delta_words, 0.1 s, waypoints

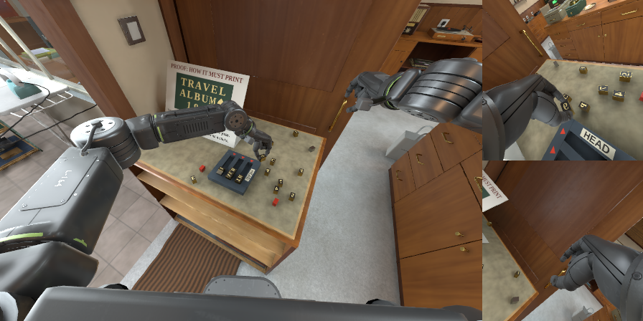R 286 226 398, 2 88 47, 4 -47 88, 19, tips 12 17 104, 12 61 105, 6 36 63, -9 34 55, -18 32 50. L 74 436 394, 6 98 -19, -87 -4 -50, 8, tips 12 -25 104, 13 -55 105, 6 -38 53, -9 -35 47, -18 -35 43. Base. Camera 539, -1 76 65, 100 1 0

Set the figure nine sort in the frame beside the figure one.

R left 3 away 2 tipaway 0t500500500i500500500m500500500l500500500 L left 3 away 2 ccw 1 close 8t502487495i502514496m500500500r501501501l500500500 B506514499
